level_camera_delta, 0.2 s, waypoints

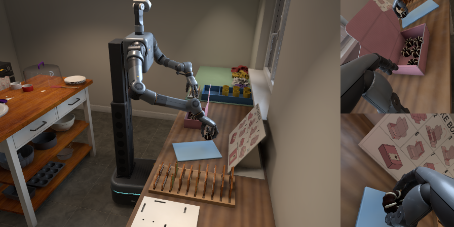R 256 814 1371, 0 99 -16, 97 -4 -25, 44, tips 17 15 124, 26 76 125, 6 75 125, -13 41 59. L 180 748 1920, -1 100 0, -49 0 87, 96, tips 16 13 122, 29 -105 124, 6 -107 125, -13 -40 67. Base. Camera 891, 1 44 90, 100 -2 0

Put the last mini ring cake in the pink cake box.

R489477504500494500485t500505500i500498500m500498500r500500500 L500500500500500500499t500500500i500500500m500499500r500500500 B500500500
